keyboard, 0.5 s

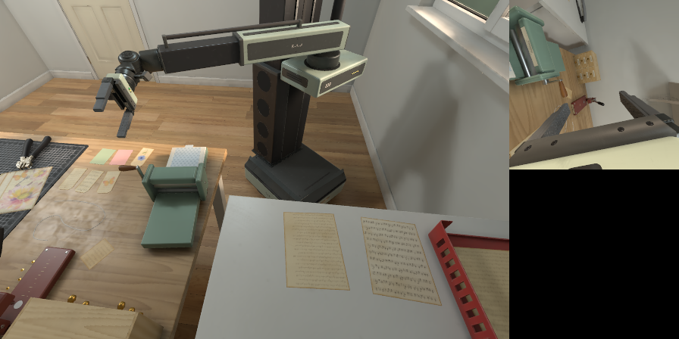R -427 401 564, 1 26 -97, 1 -97 -26, 110. Camera 1417, -1 74 68, 100 1 0

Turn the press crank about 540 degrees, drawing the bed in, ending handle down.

> f50
